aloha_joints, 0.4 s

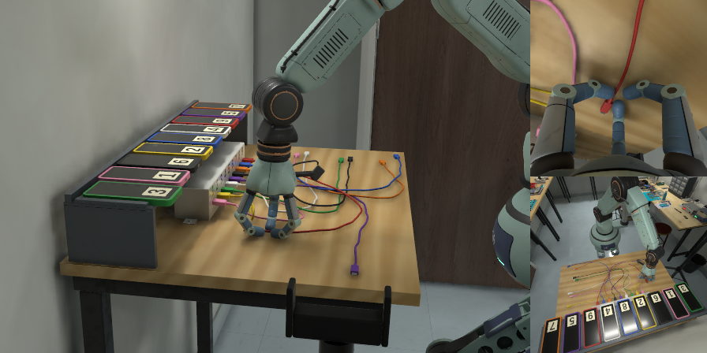R joints -22 35 93 -8 40 -63, 487 199 -1, 5 0 -100, 0 100 0, 15, tips 0 -15 132, 13 8 131, -14 8 132. Torso joints 198. Base. Camera 321 1302 474, 15 -94 -31, -99 -16 1
[-0.378, 0.612, 1.627, -0.140, 0.693, -1.097, 0.10, 0.000, -0.015, 0.132, 0.013, 0.008, 0.131, -0.014, 0.008, 0.132, 0.198, 0.000, 0.000, 0.000]

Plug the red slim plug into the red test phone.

[-0.378, 0.617, 1.627, -0.141, 0.689, -1.096, 0.01, 0.000, -0.008, 0.132, 0.009, 0.005, 0.132, -0.007, 0.004, 0.133, 0.198, 0.000, 0.000, 0.000]
